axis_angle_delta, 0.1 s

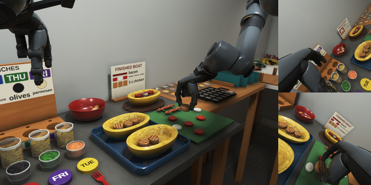R 384 -122 118, 2 0 -100, 97 -23 2, 17, tips 16 22 123, 25 67 125, 6 44 63, -14 42 56. L 480 336 299, 16 -8 -98, -86 47 -17, 75, tips 17 -1 124, 28 -93 125, 6 -92 125, -13 -40 66. Base. Camera 16 506 392, 66 -68 -31, -72 -70 1

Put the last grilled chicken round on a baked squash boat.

right position: 0.2 5.0 0.0; rotation: 0.49 -0.35 0.80 0.1; gripper: 0.3; thumb: 0.1 0.8 -0.1; index: -0.1 -0.7 -0.2; middle: 0.0 0.0 0.0; ring: 0.0 0.0 0.0
left position: 0.0 0.0 0.0; gripper: 7.5; thumb: 0.0 0.0 0.0; index: 0.0 0.0 0.0; middle: 0.0 0.0 0.0; ring: 0.0 0.0 0.0
base: 0.0 0.0 0.0
